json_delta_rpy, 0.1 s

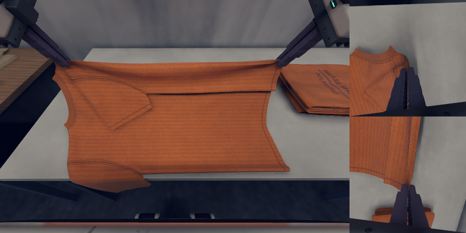R 515 -308 198, 38 0 -93, 93 0 38, 4. L 513 318 198, 38 0 -93, 93 0 38, 4. Base. Head 0 52. Camera 145 0 408, 62 0 -78, 0 -100 0

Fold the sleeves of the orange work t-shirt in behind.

{"right": {"position": {"x": 12.4, "y": 0.0, "z": -11.8}, "rotation": {"roll": 0.0, "pitch": 0.6, "yaw": 0.0}, "grip": 0.00}, "left": {"position": {"x": 12.3, "y": 0.1, "z": -11.8}, "rotation": {"roll": 0.0, "pitch": 0.7, "yaw": 0.0}, "grip": 0.00}}
